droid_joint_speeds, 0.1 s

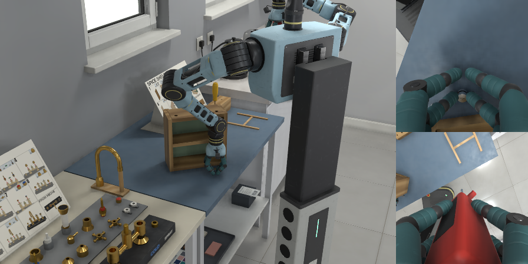R joints 97 63 -76 96 -85 109 -57, 475 -332 1322, 0 0 -100, 2 -100 0, 21, tips 18 -19 130, 19 19 130, -19 16 130, -19 -16 130. L joints 62 28 -127 93 51 -47 -31, 310 133 838, 0 0 -100, 52 85 0, 3, tips 19 11 130, 19 -8 129, -19 -12 131, -19 13 131. Torso joints 926. Base. Camera -1110 1194 1869, 75 -51 -43, -56 -83 0

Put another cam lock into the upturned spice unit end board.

[0.01, 0.00, 0.00, 0.00, 0.00, 0.01, 0.00, 0.94, 0.000, 0.000, 0.000, 0.000, 0.000, 0.000, 0.000, 0.000, 0.000, 0.000, 0.000, 0.000, 0.12, 0.32, 0.27, 0.51, 0.01, -0.39, -0.04, 1.00, 0.000, 0.000, 0.000, 0.000, 0.000, 0.000, 0.000, 0.013, -0.005, 0.000, -0.011, -0.005, -0.003, 0.000, 0.000, 0.00]
